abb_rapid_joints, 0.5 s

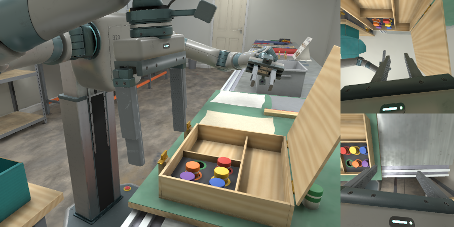R joints 92 65 -70 92 -91 107 -153, 601 -497 257, 9 0 -100, 0 -100 0, 128. L joints 63 44 -60 98 -54 43 -44, 660 46 247, 15 -96 -22, 97 19 -18, 46. Torso joints 671. Base. Camera 809 -828 447, -46 82 -35, 87 50 1
T_ROB_R: MoveAbsJ [92.0,64.5,-70.4,91.7,-90.8,106.7,-153.4], vmax, fine, tool0;
T_ROB_R: g_MoveTo 128.0;
T_ROB_L: MoveAbsJ [63.0,43.8,-59.6,98.0,-53.7,42.7,-44.0], vmax, fine, tool0;
T_ROB_L: g_MoveTo 45.7;
Set_torso [671.0];
Set_base [0.0,0.0,0.0];

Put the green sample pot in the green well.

T_ROB_L: MoveAbsJ [62.1,43.2,-48.8,78.0,-37.9,58.7,-55.6], vmax, fine, tool0;
Set_base [-0.1,0.1,0.0];
